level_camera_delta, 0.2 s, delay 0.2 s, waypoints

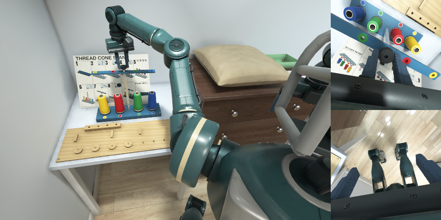R 446 353 400, 0 100 0, 87 0 -50, 110. L -185 355 713, 1 100 -1, -90 1 -43, 27. Base. Camera 1417, 3 66 75, 100 -4 0

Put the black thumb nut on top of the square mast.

R500500500 L500508500500500500494 B500500500
